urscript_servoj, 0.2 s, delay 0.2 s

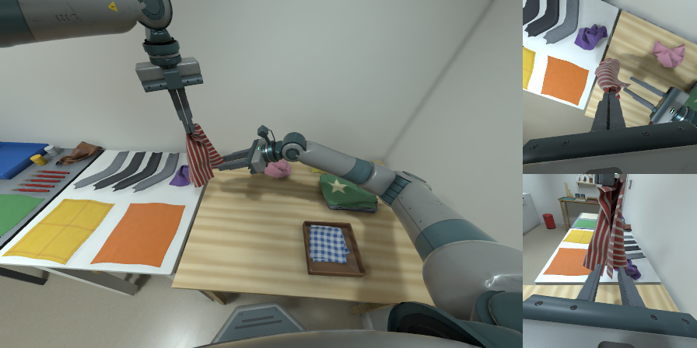R joints 57 33 -64 112 72 -39 -3, 607 74 229, 26 88 -40, 95 -30 -4, 36. L joints 118 31 -102 95 -66 91 82, 601 149 383, 0 0 -100, 34 -94 -1, 2. Torso joints 735. Base. Camera 136 -9 660, 68 -8 -73, -11 -99 0
servoj([1.0005, 0.5800, -1.1220, 1.9604, 1.2576, -0.6818, -0.0582]) # right
rq_move(182) # right
servoj([2.0612, 0.5375, -1.7799, 1.6624, -1.1538, 1.5896, 1.4286]) # left
rq_move(251) # left
set_torso([0.735])
set_base([0.000, 0.000, 0.0000])

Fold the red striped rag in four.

servoj([1.0008, 0.5778, -1.1222, 1.9585, 1.2560, -0.6828, -0.0565]) # right
rq_move(194) # right
servoj([2.0612, 0.5375, -1.7799, 1.6622, -1.1538, 1.5895, 1.4294]) # left
rq_move(250) # left
set_base([0.000, 0.000, 0.0006])
